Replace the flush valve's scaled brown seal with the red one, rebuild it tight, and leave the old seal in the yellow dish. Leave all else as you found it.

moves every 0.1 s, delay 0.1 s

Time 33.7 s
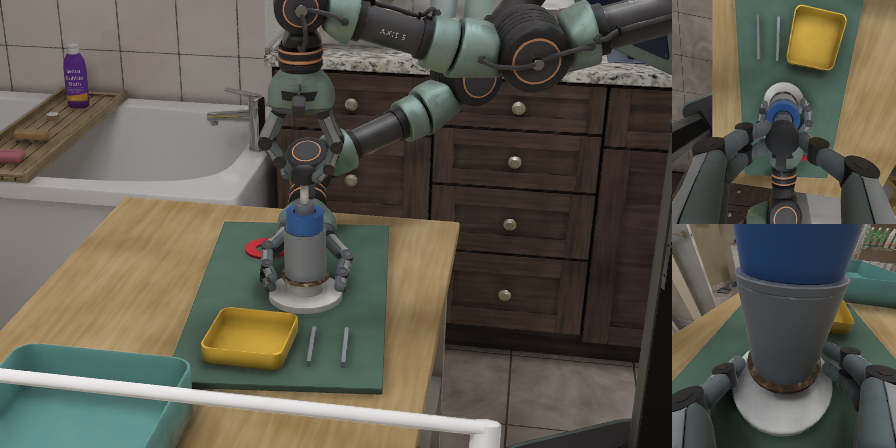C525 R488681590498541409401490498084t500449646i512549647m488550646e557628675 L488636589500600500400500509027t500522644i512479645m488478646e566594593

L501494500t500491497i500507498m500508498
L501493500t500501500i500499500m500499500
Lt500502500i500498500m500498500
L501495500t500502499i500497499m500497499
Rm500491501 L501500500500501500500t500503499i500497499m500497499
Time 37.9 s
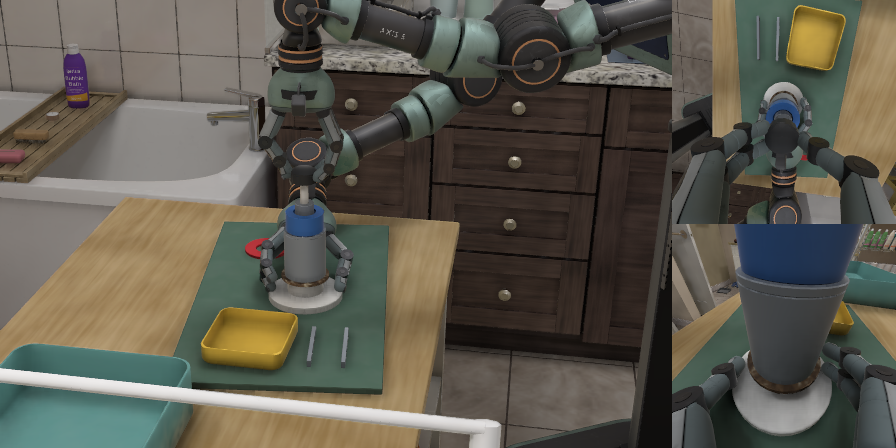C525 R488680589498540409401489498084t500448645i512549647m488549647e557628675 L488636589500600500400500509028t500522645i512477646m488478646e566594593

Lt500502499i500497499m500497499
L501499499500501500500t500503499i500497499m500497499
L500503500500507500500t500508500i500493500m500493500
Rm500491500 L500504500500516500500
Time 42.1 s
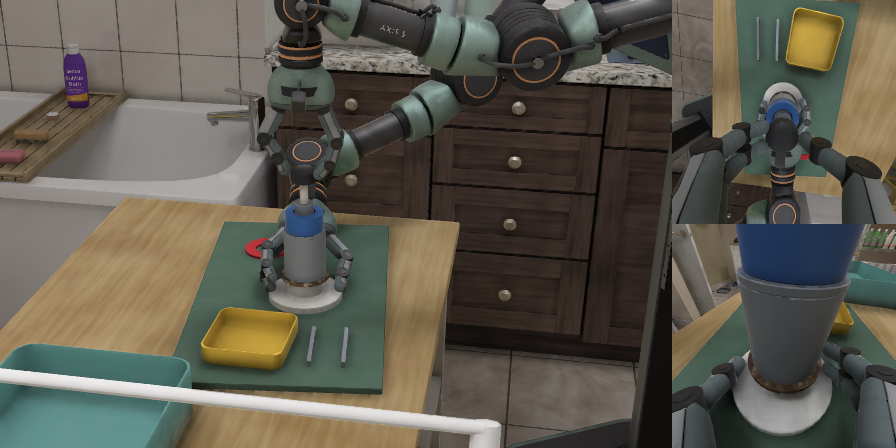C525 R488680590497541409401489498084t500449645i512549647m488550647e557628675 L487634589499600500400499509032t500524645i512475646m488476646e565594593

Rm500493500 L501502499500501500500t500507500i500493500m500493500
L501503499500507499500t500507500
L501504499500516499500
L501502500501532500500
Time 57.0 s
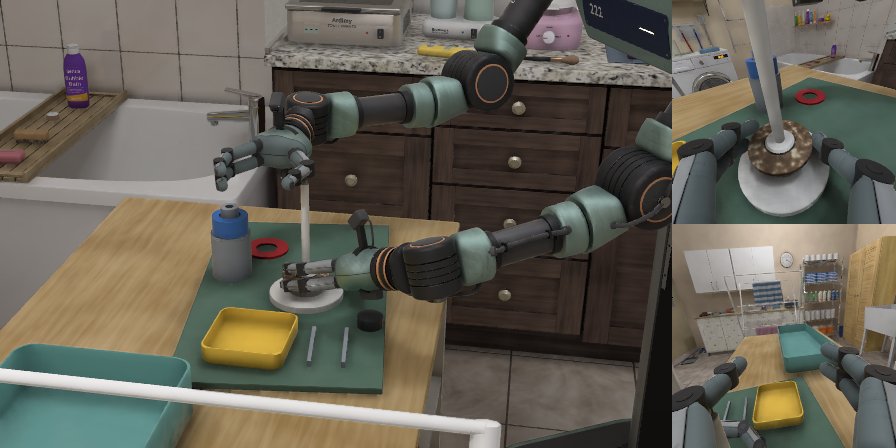C525 R471638584470504405405503530080t500450646i512548647m488548647e561630673 L490676589432534565572515568061t500538646i512465647m488455647e603639576

Lt500483496i500510498m500520498
Lt500483496i500508499m500521498
L500497500
L500494500
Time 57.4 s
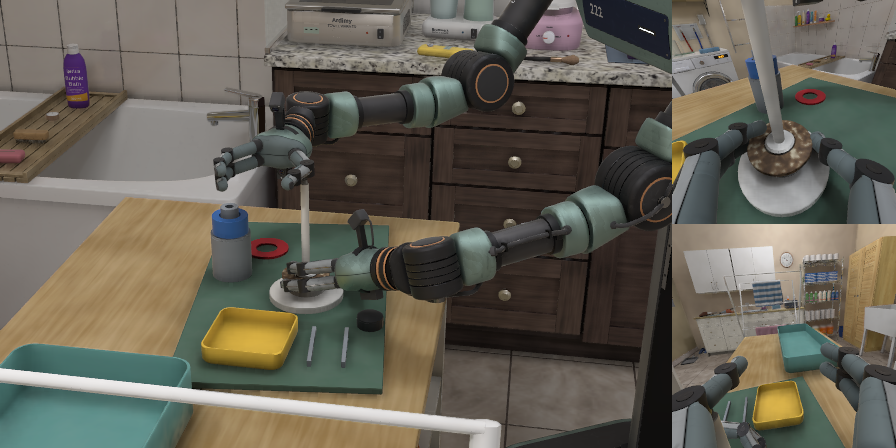C525 R471638584470504405405503530079t500451646i512548647m488548647e561630673 L490676589432534564572515568054t500536645i512475645m488456647e603639576

L499491500i500501500
L499489500
L500489500
L501493500
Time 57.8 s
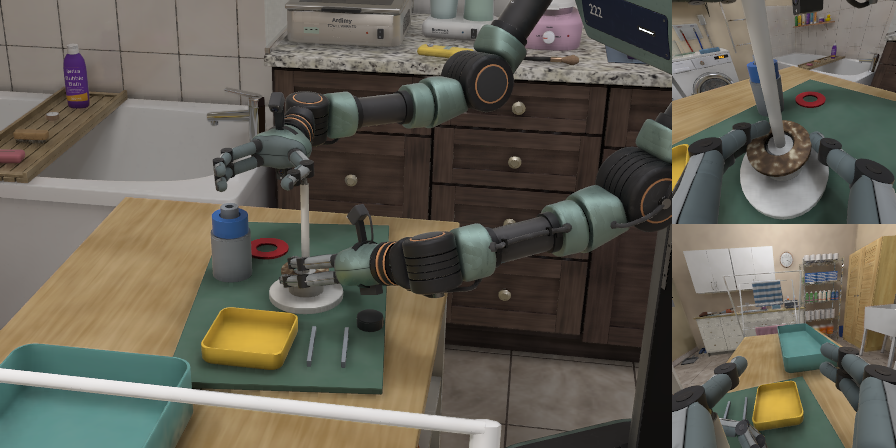C525 R471638584470504405405503530080t500451646i512548647m488548647e561631673 L490673589431534564572515568052t500535645i512477645m488455647e604640577

L500496500
hold
L500499500
hold
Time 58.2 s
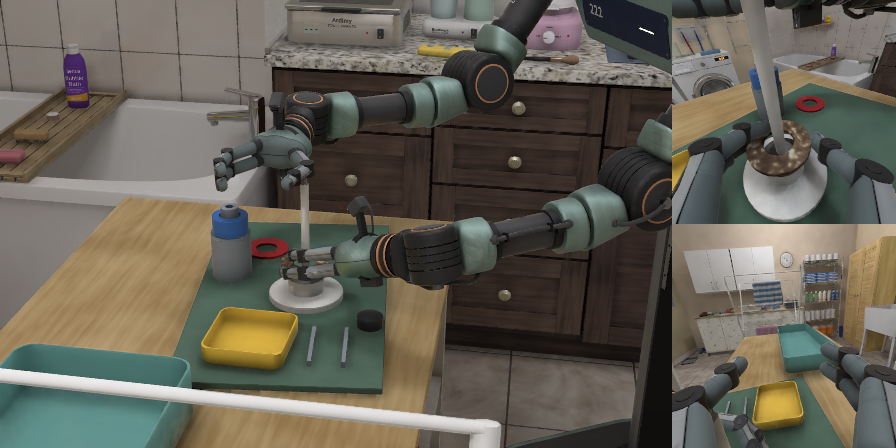C525 R471638584470504405405503530079t500451646i512548647m488548647e561630673 L490671589432534565572515568052t500535645i512477645m488455647e604640577

hold
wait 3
L499500499
Rt500501500
L499500499
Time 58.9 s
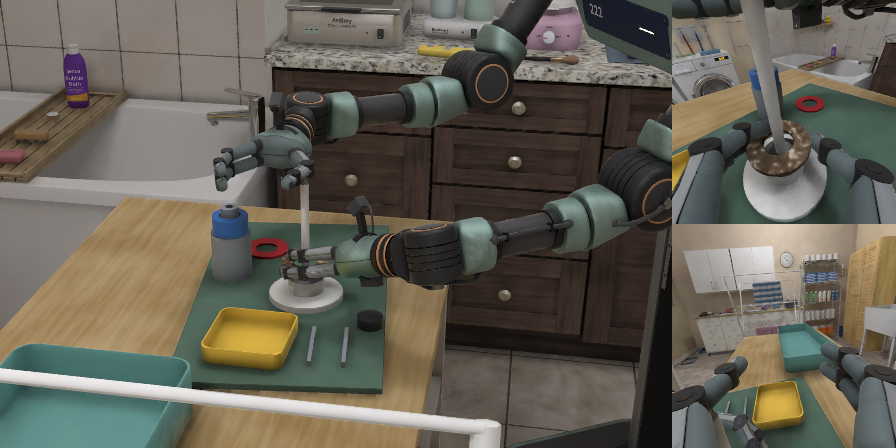C525 R471638584470504405405503530079t500451646i512548647m488548647e561630673 L490671589432534565572515568052t500535645i512477645m488455647e604640577

hold
hold
R502501502 L500487500t500487498i500498500m500519498
R502493504 L500473500t500490498i500496500m500517498
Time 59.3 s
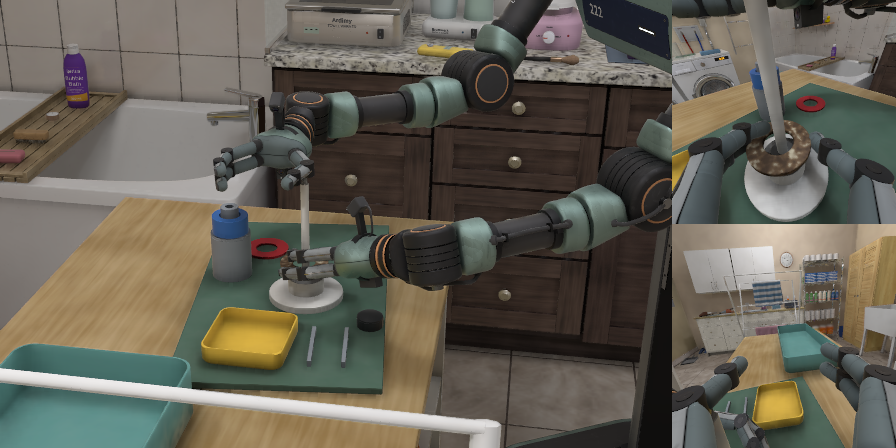C525 R471638584470504405405503530079t500451645i512548647m488548647e561630673 L490671589432534565572515568052t500535645i512477645m488455647e604640577

R502489514500500503500 L500460501t500493500i500495501m500515499
R502487527501500501500 L501449502t500494500i500495501m500514499
R505492537504500497500t500499500 L503444503t500495500i500496501m500513499
R508500543508501493500 L502442503500499500500i500497500m500512499
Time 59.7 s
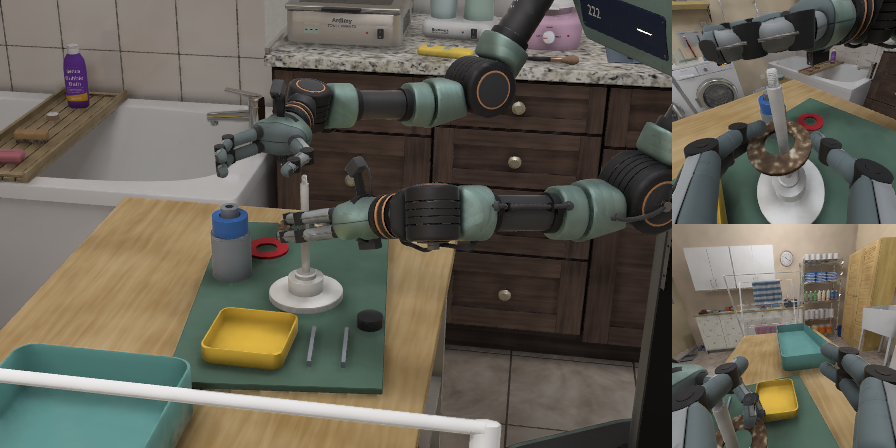C525 R472634591470506405405502531079t500452646i512548647m488548647e563634676 L489653589432534564572515568056t500536646i512472646m488455647e605640577

R510514542510501489500 L501447501500498500500i500497500
R511526538512501488500 L500454499500495499500t500495499m500511499
R512536533513502487500 L496465492500490497500
R512539529512502488500 L492478485500485496500m500510499
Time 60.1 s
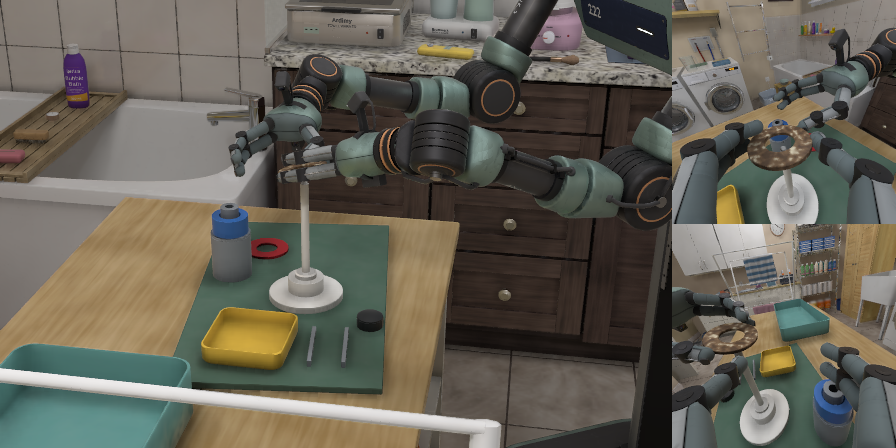C525 R476642608471525408406512533079t500451646i512548647m488548647e567639687 L489633588429535560568514572057t500537646i512469646m488456647e603639577

R512542527512502487500 L488489479500482496500
R510541524512501488500 L487500476500482496500i500499500
R508535520511501490500 L487507475500482496500
R506527515508501492500 L487512476500481496500
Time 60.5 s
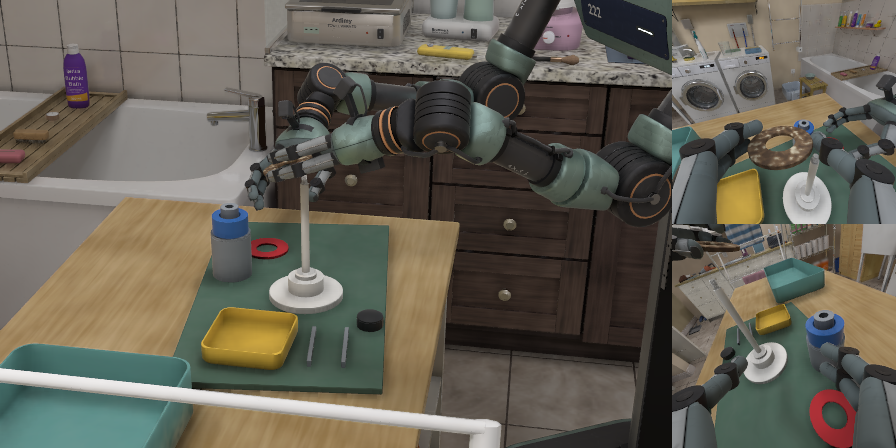C525 R481660619475546415411523539079t500451646i512548647m488548647e571642693 L483630579418540541549511587058t500537646i512469646m488456647e601638578

R504517510505501495500 L488515478500481496500
R503509506503500497500 L489518480500481495500
R502503503 L490519481499482495500
R502501502501500499500 L490520482499482495500
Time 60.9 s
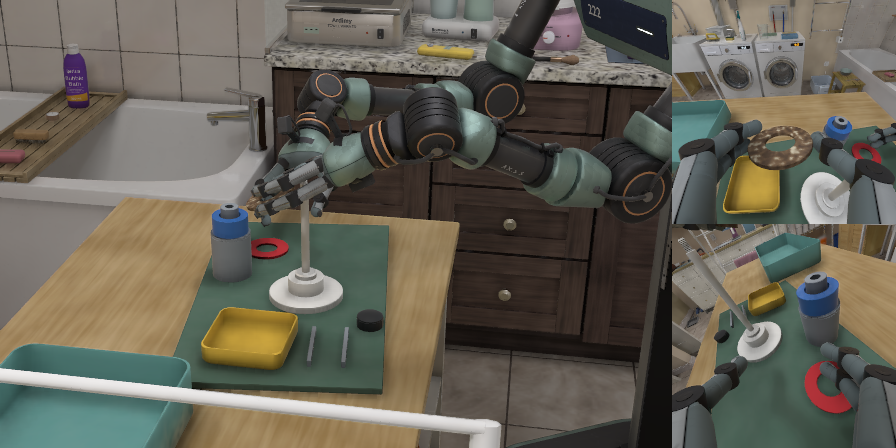C525 R482667623478553418413527541079t500451646i512548647m488548647e571643695 L478637569413546518524508597058t500537646i512468646m488456647e600638581

L490521483499481496500
R501499500 L490523484499481496500
L491524485500481495500
L491525485500481495500
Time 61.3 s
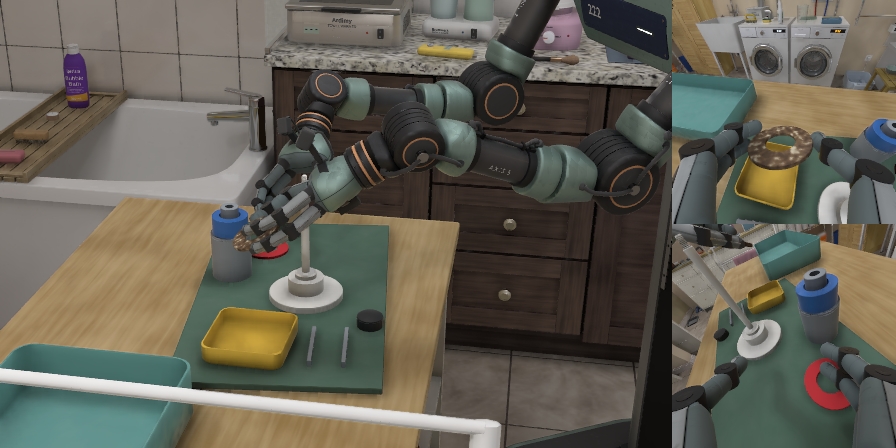C525 R482668623478554418413527541079t500451646i512548647m488548647e571643695 L473647561415552494498508600058t500537646i512468646m488456647e597637586

L492526486499481495500
L493526488499481495500
R501499500 L494527489500481495500
L495527491500482496500
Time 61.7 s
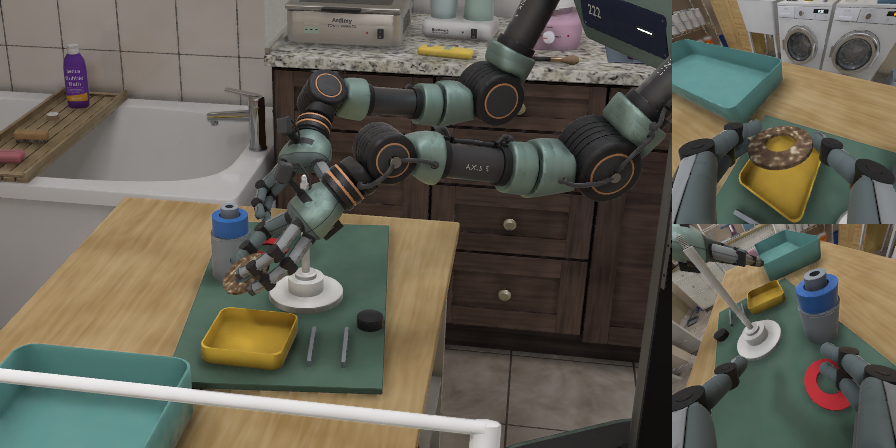C525 R482668623478554418413527541079t500451646i512548647m488548647e571643695 L469658555424558472472510595058t500537646i512468646m488456647e592633590

L497526494499485496500
L499522497499489497500
L500516499500494499500
L501510499
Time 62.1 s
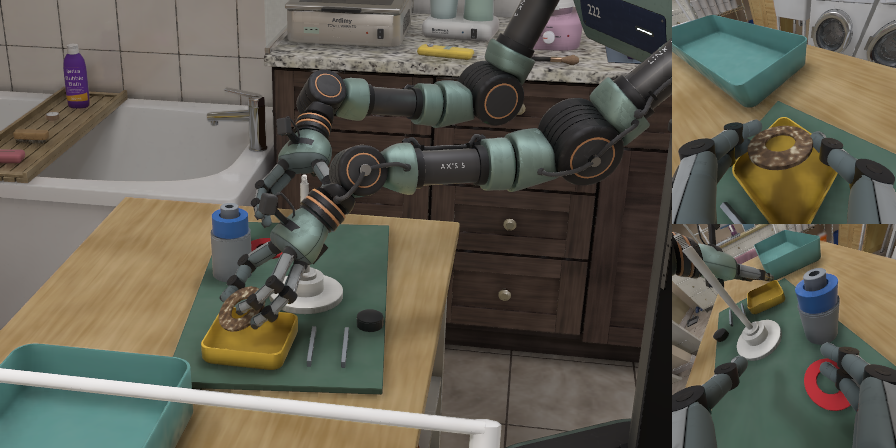C525 R482668623478554418413527541079t500451646i512548647m488548647e571643695 L467669553434561457455512588058t500537646i512468646m488456647e585627591

L502505499
hold
L502500500
hold
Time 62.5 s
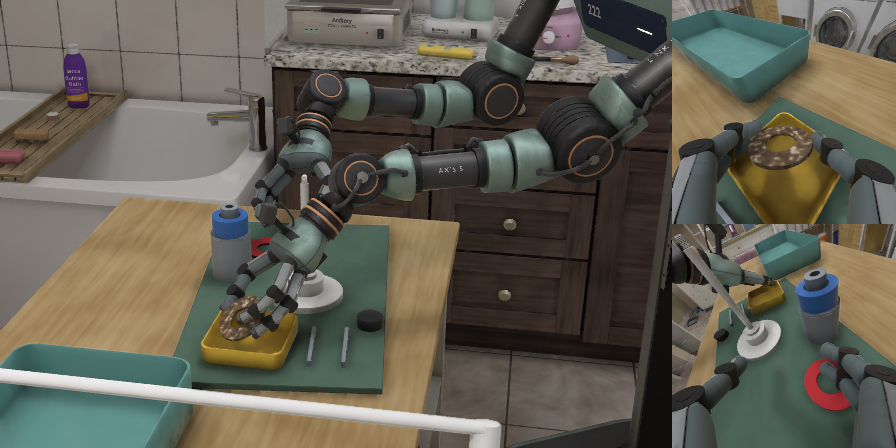C525 R482668623478554418413527541079t500451646i512548647m488548647e571643695 L467672552434561457454512588058t500537646i512468646m488456647e584626590

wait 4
L503497500
hold
L502498501
hold
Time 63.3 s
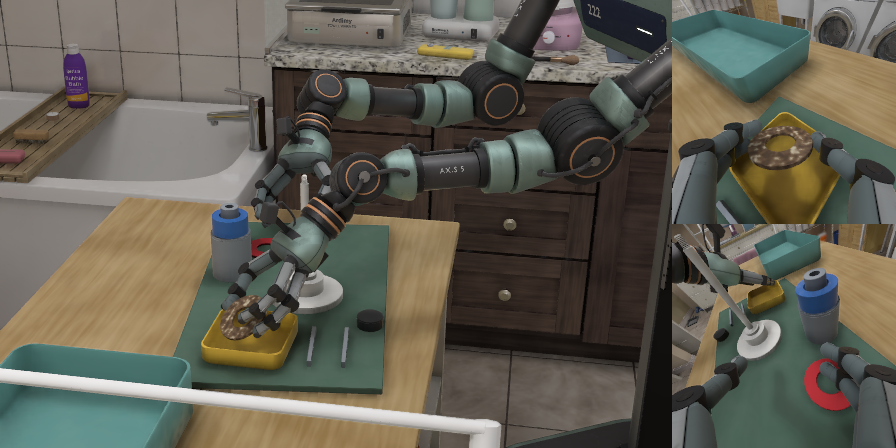C525 R482668623478554418413527541079t500451646i512548647m488548647e571643695 L468671552434561457454512588058t500537646i512468646m488456647e585627590

hold
R500510500 L502506501
R500521499 L503513502
R500523499 L503516501
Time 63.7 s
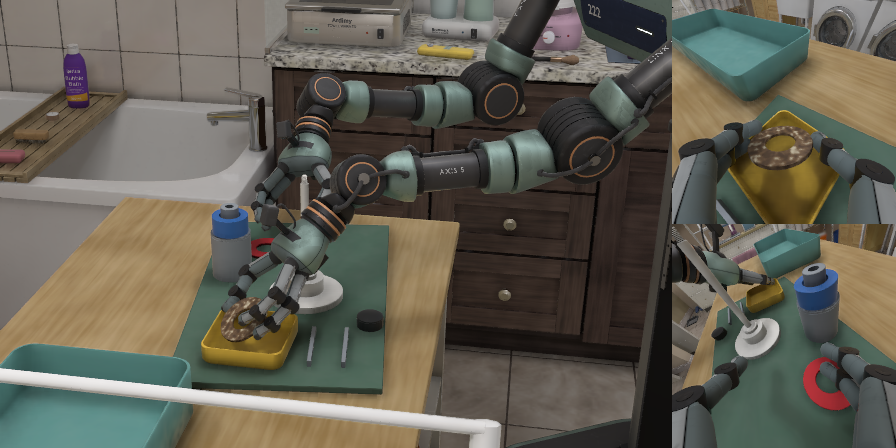C525 R482671623478554418413527541079t500451646i512548647m488548647e571643695 L468674553434561457454512588058t500537646i512468646m488456647e585627590

R502518500 L501514500
R511511502 L501511500
R522506503 L502507501
R532501504 L502504501
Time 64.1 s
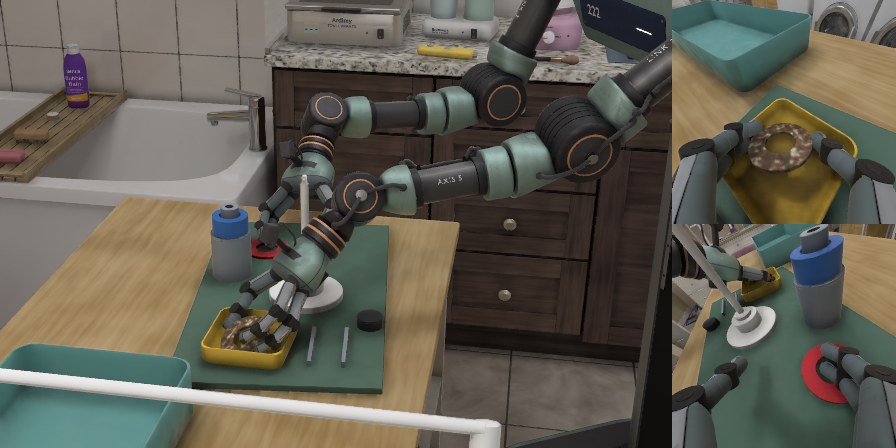C525 R484678623478553418413527541080t500451646i512548647m488548647e572643695 L468680553434561457454512588058t500537646i512468646m488456647e584626589

R539501505
R541501505 L502500500
R542500505
R542500505
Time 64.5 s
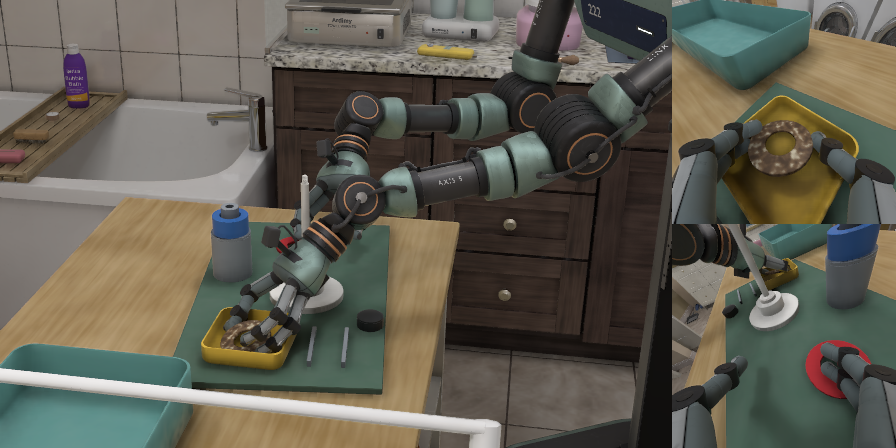C525 R499678625477553419413526541080t500451646i512548647m488549646e586648697 L468680553434561457454512588058t500537646i512468646m488456647e584625589

R541500506m500498500
R540501506
R540501505
R540500505
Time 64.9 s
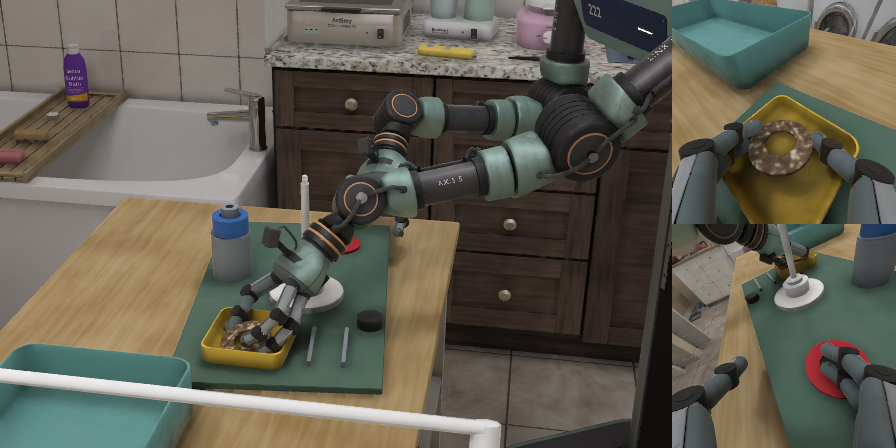C525 R516678627477553419413526541080t500451646i512548647m488549646e603651699 L468680553434561457454512588058t500537646i512468646m488456647e584625589

R535500504
R525500503
R515500502
R508500501500499500500m500498501
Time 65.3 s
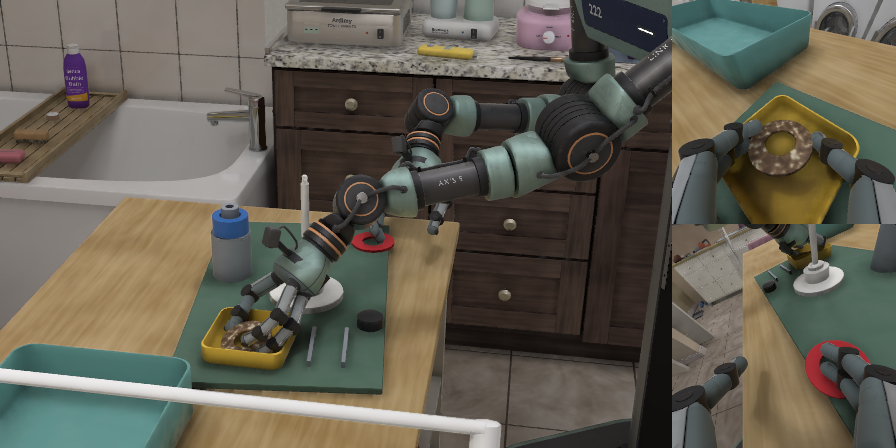C525 R528678628477553419413526541080t500451646i512548647m488548646e617650699 L468680553434561457454511588058t500537646i512468646m488456647e583625589

hold
R499497501499500502500
R494495501498501505500
R489498504494502515500m500499500
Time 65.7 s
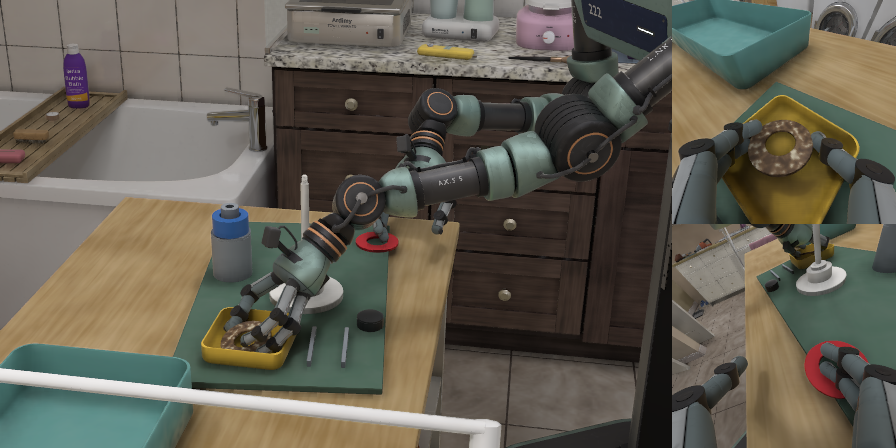C525 R529677628476552418412524541079t500451646i512548647m488547647e619649699 L468680553434562457454512588058t500537646i512468646m488456647e583625589

R486505507492502524500m500501499
R485509509491503527500
R485509509491504527500
R487510508492504523500
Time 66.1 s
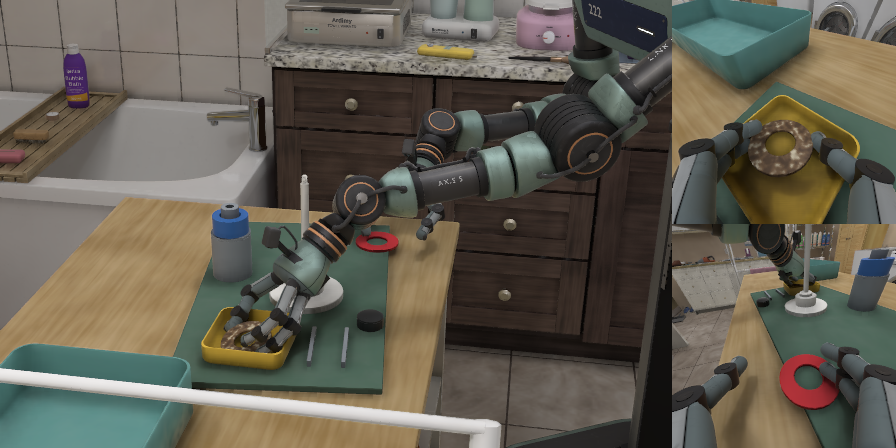C525 R523679631460533415409499542080t500451646i512548647m488547646e621649705 L468681553434562457454512588058t500537646i512468646m488456647e583625589

R491510506495503517500
R495509503497501510500
R498509501
R500507500
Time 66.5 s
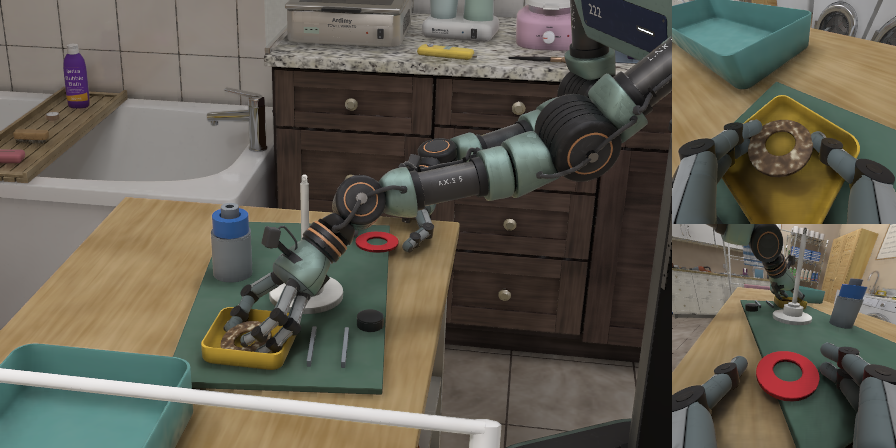C525 R519683633452518414413483546080t500451646i512548647m488548646e620649707 L468681553434562457454512588058t500537646i512468646m488456647e583625589

R501504500
hold
hold
R501503500t500505500i500495500m500494501 Lt500496500m500506500
Rt500512500i500488500m500487501 L501498500t500499500m500502500
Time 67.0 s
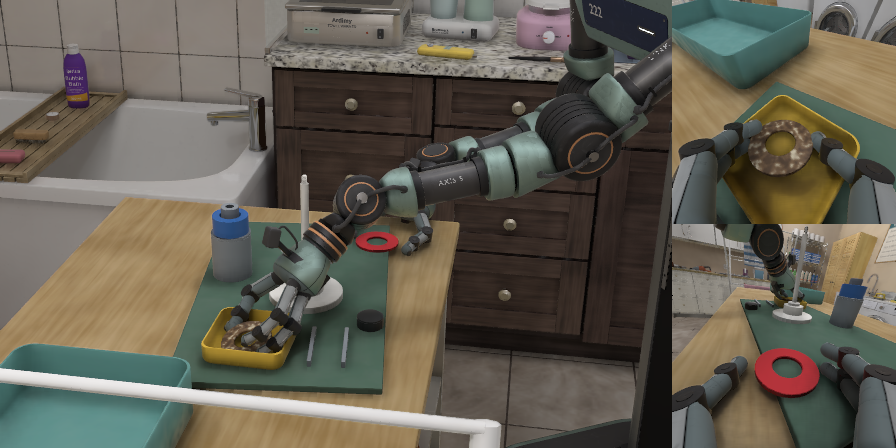C525 R519684633451517414413482546080t500451646i512548647m488548646e619649707 L468680553434561457454512588058t500537646i512468646m488456647e583625589

Ri500488500 Lt500501500i500499500m500499500
Rt500509500i500489500m500488500 Lt500502500i500497500m500498500
R503503499500500498500t500504500i500495500m500488500 Lt500504500i500496500m500497500
Rt500501500i500499500m500500499 Lt500506500i500494500m500496500
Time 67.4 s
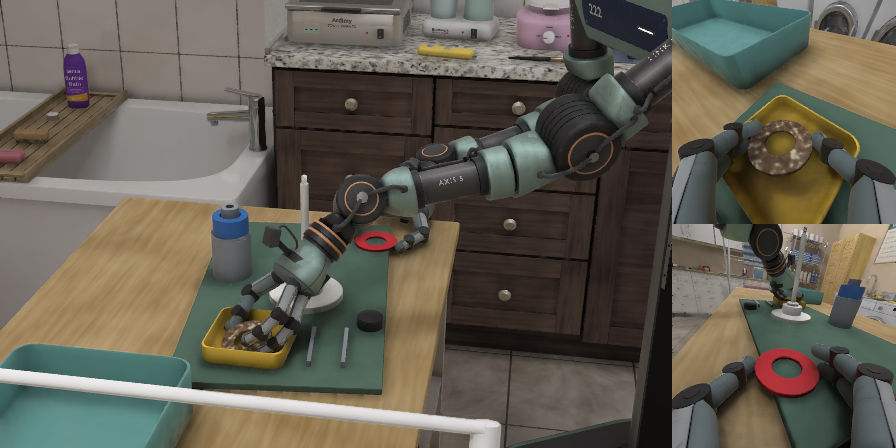C525 R518684634451517414413482546062t500461646i512536647m488544647e619649707 L468680553434561457454512588060t500539646i512468646m488455647e584625589

Rt500504499i500499499m500497499 Lt500507500i500490501m500495500
Rt500505499i500498500 L500497500t500507500m500495500
Rt500505499i500497500m500494500 L500488500
L501476501500499499500t500504499i500497500
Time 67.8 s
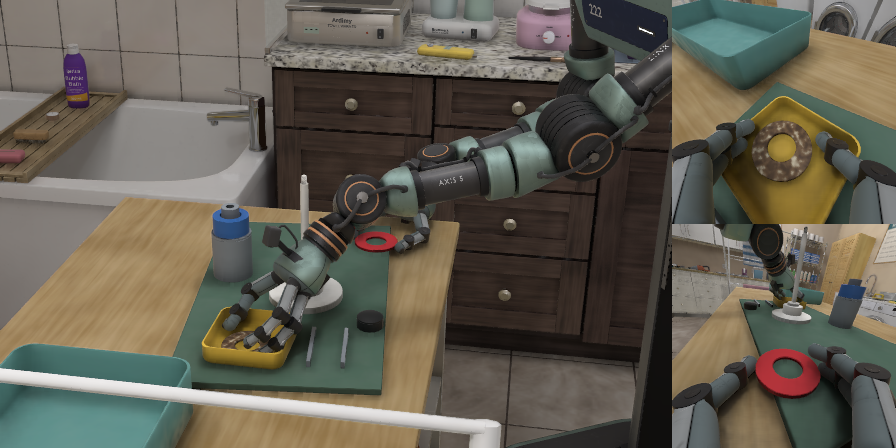C525 R518684633451517415413482546060t500462645i512534646m488545646e619649707 L468680553434561457454512588073t500545646i512459646m488451647e584625589

R502499501500500499500t500504500i500498500 L505471502504497496500t500500499m500504500
R502494501501500500500i500498500m500493501 L511471504508495492500t500498500m500504500
R499486502t500505500m500493500 L524479508513493487500m500504500
R496479503m500492500 L538487513517492483500t500499500m500499500
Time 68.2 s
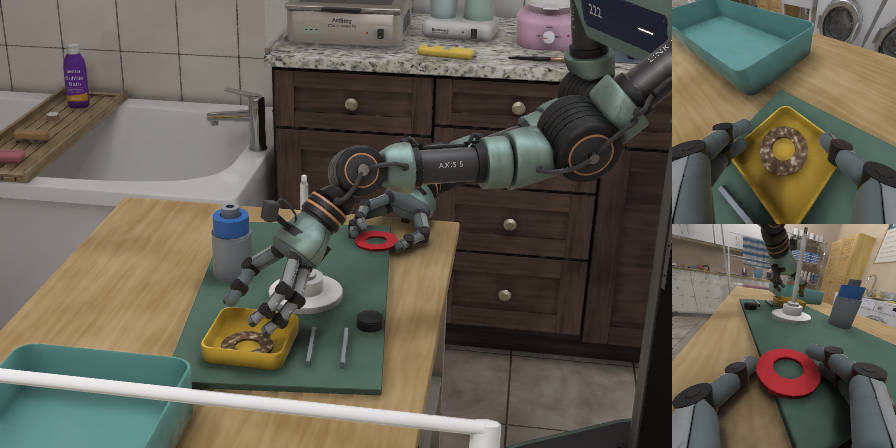C525 R519684633451518415413481546058t500463645i512531646m488545647e620649707 L470670554439568458451510587076t500547645i512456647m488452647e584626591

R496480503 L547497516519491480500t500496500i500503500m500502500
R498486502 L549505517520490479500t500499500i500499500m500503500
R499492500 L550509516521488478500t500498500i500502500
R500496500 L548510515521489478500t500501500i500499500
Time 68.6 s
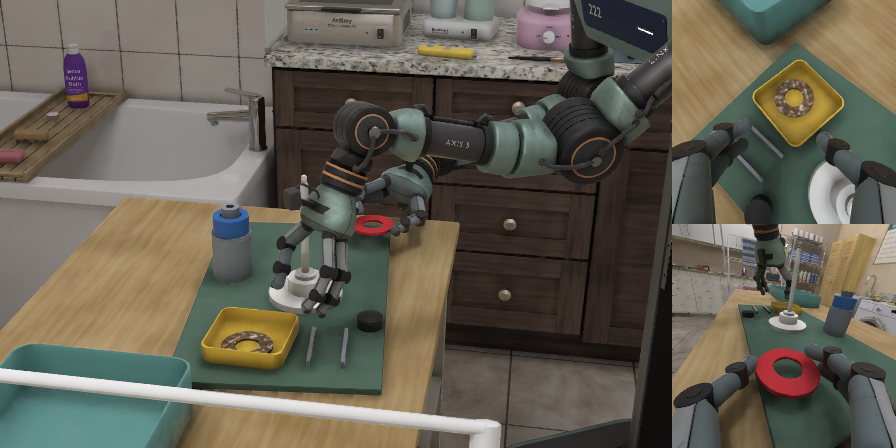C525 R517677635451518415413481546057t500463646i512530646m488545647e620649709 L488669560465590473442502582072t500544645i512457647m488454647e586628592

L543508513519490480500
R501499500 L534505510515492484500
L523503506509495490500
L514501504505497494500
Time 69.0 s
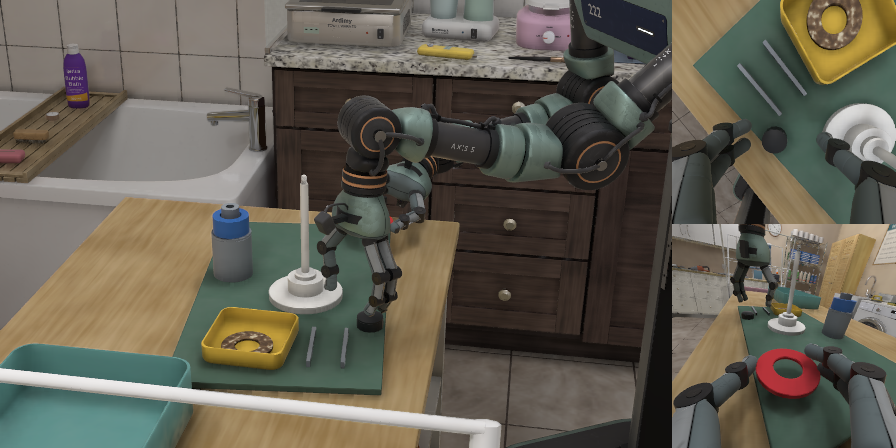C525 R517676634451518415413481546057t500463646i512530646m488545647e619649709 L506672566494600495432500573072t500545645i512457647m488455647e586628587

L508501502503498497500
hold
L502500500
L502499500500500499500
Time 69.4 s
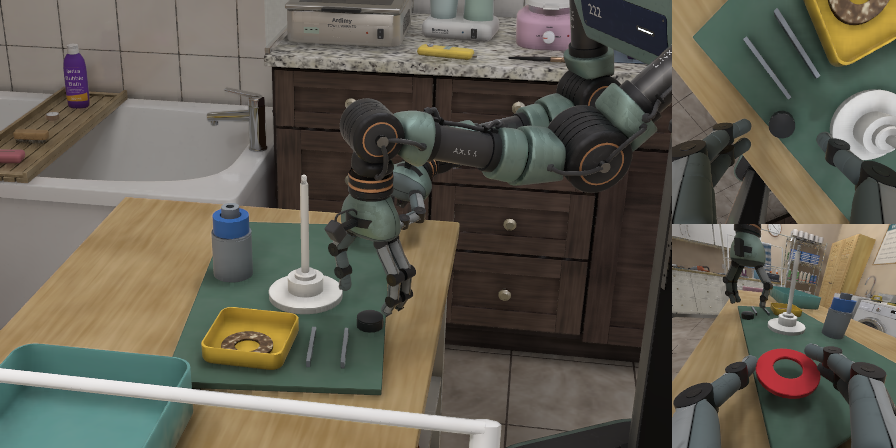C525 R517676634451518415413481546057t500463646i512530646m488545647e619649709 L510673567499600500430500571072t500545645i512457647m488455647e587628586

hold
hold
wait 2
L500499500
L500500500
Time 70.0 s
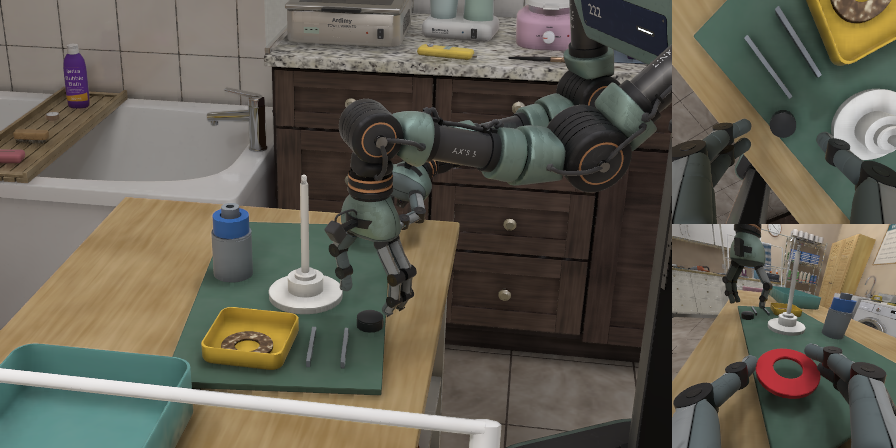C525 R517676634451518415413481546057t500463646i512530646m488545647e619649709 L510673567501600500430501571072t500545645i512457647m488455647e586628586

hold
hold
hold
R494487495500497500500
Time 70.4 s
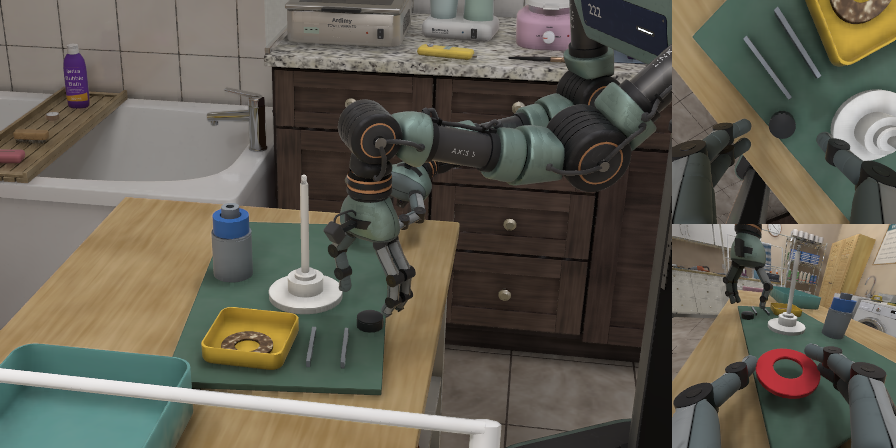C525 R517676634451518415413481546057t500463646i512530646m488545647e619649709 L510673567500600500430501571072t500545645i512457647m488455647e586628586

R487473489500494500500
R481462482501492500500
R479457478501490500500
R479454474501489500500
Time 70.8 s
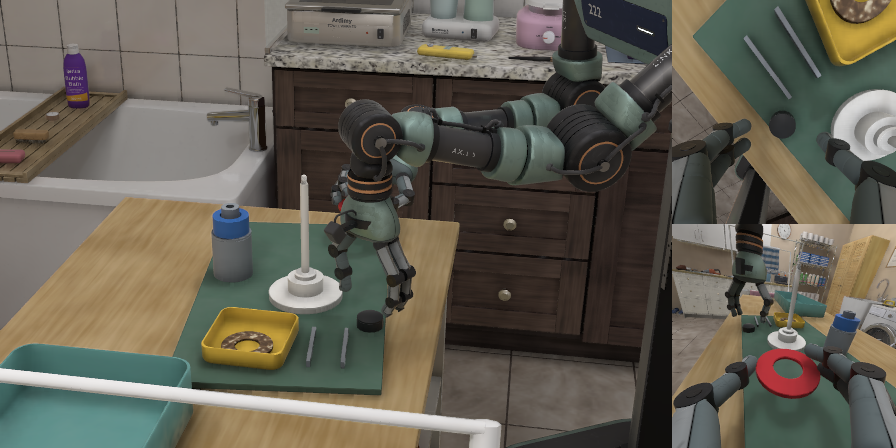C525 R511665629459519411409481538057t500463646i512530646m488545647e612650707 L510673567500600500430501571072t500545645i512457647m488455647e586628586

R479454472501489500500
R480456469501489500500
R480458467501490500500
R481460464501490500500
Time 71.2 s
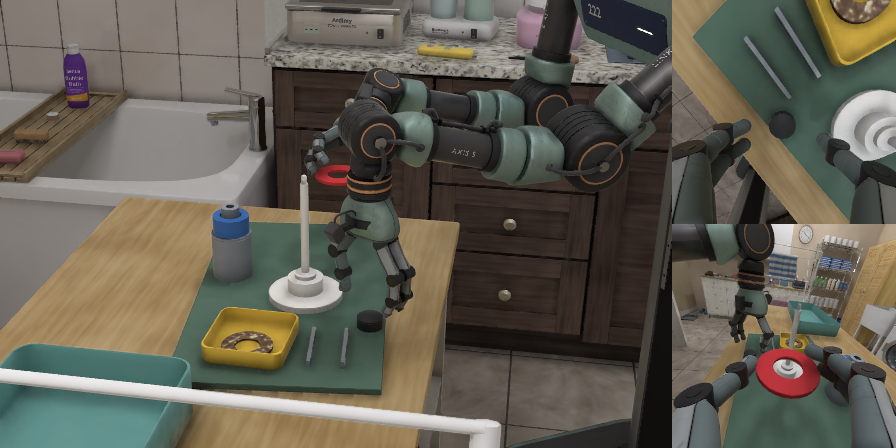C525 R502646617473520406405481523057t500463646i512530646m488545647e594650698 L510673567500600500430501571072t500545645i512457647m488455647e586628586

R482464462501490500500
R482468459500489500500
R483474458500490500500
R487488464501492500500
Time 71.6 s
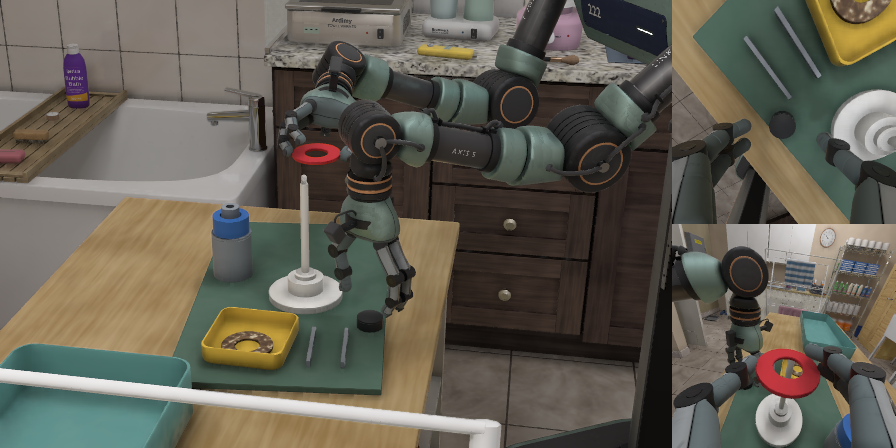C525 R493632600488521403402481508057t500463646i512530646m488545647e575642684 L510673567500600500430501571072t500545645i512457647m488455647e586628586

R492501473501494500500
R496515487
R499527496500499500500
R501540501
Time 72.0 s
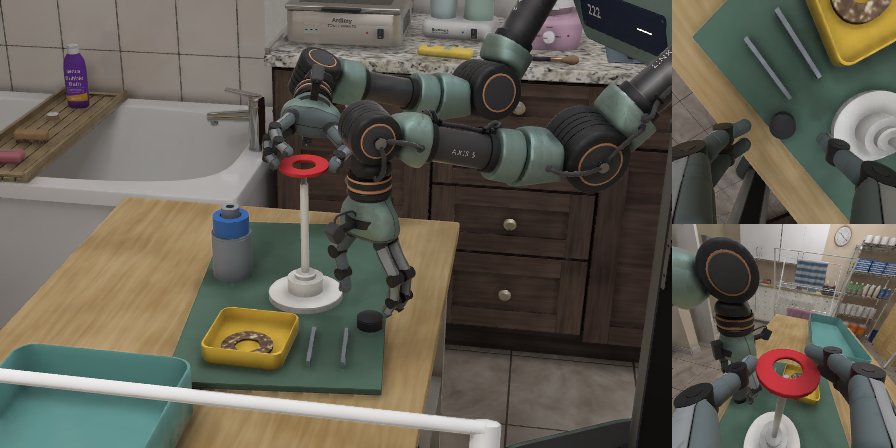C525 R489635590495522402402481500057t500463646i512530646m488545647e565635676 L510673567500600500430501571072t500545645i512457647m488455647e586628586

R501547501
R501552501
R501554501
R501547501
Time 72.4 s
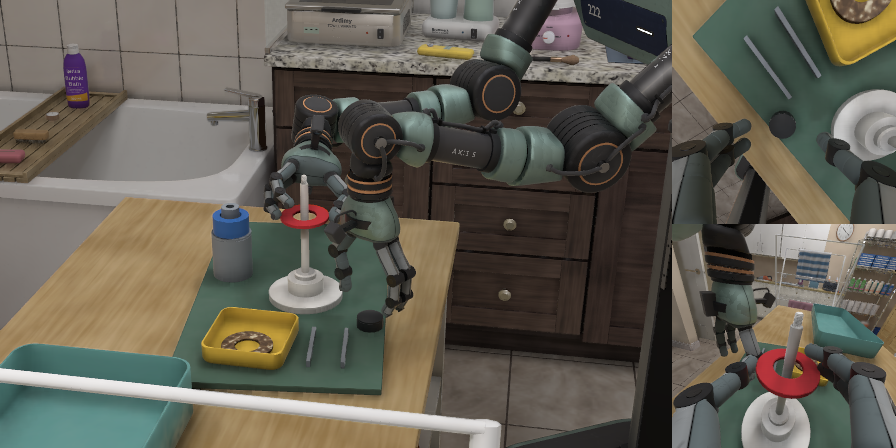C525 R490655590496522402402482500057t500463646i512530646m488545647e566636678 L510673567500600500430501571072t500545645i512457647m488455647e586628586

R501538501
R501524500
R501513500
R501505500
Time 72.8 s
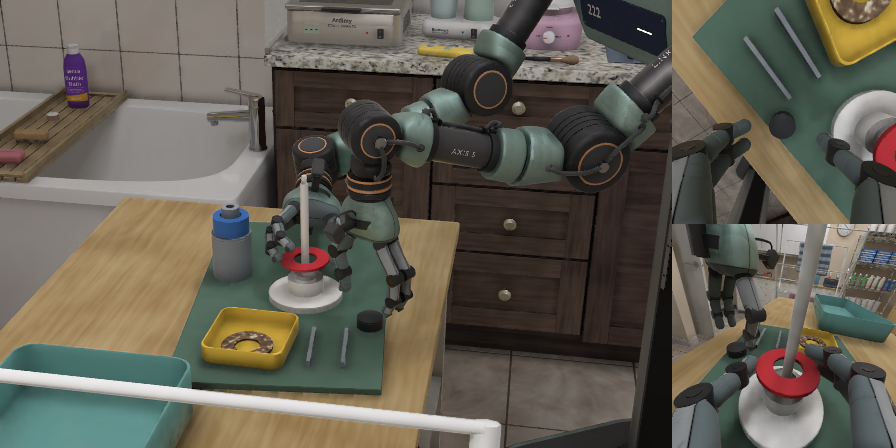C525 R489670590496521402402482500057t500463646i512530646m488545647e562634679 L510673567500600500430501571072t500545645i512457647m488455647e586628586

hold
R501500501
hold
hold
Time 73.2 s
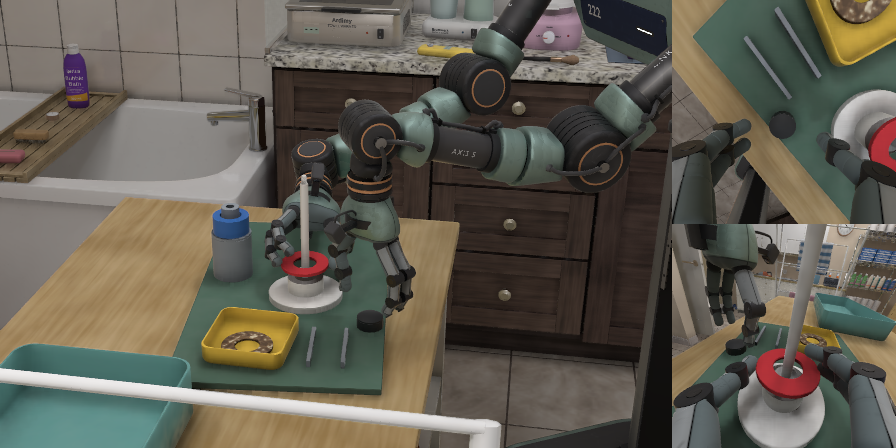C525 R489671590496522402402482500057t500463646i512530646m488545647e561633679 L510673567500600500430501571072t500545645i512457647m488455647e586628586

hold
R502502500
R502505499
R501506499500500501500
R501504500
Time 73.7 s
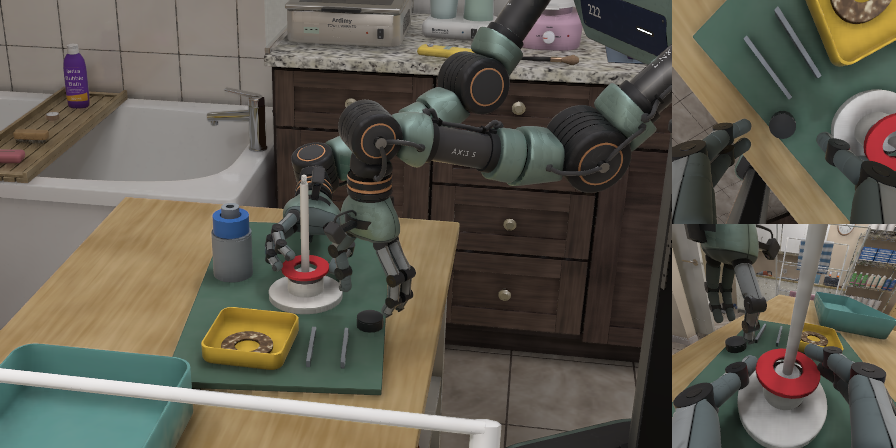C525 R490673590496522403402481500057t500463646i512530646m488545647e561633678 L510673567500600500430501571072t500545645i512457647m488455647e586628586

R501504501
R501503501
R501503501
hold
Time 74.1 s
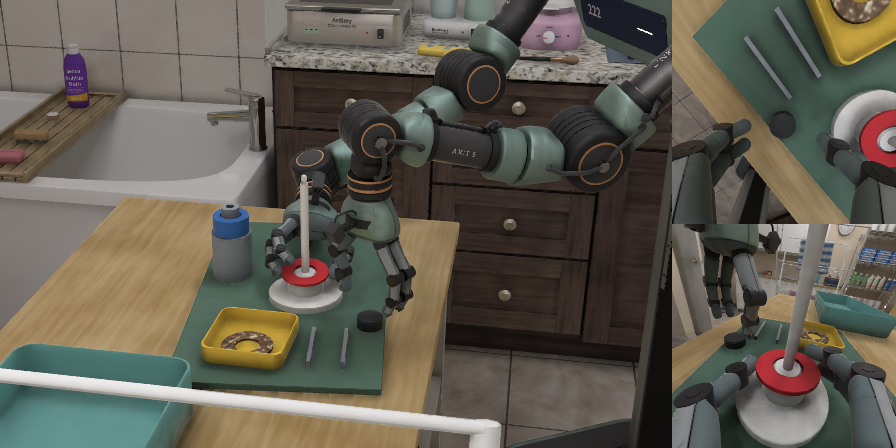C525 R489675590495522402402481500057t500463646i512530646m488545647e559631678 L510673567500600500430501571072t500545645i512457647m488455647e586628586

hold
R501501501
hold
hold
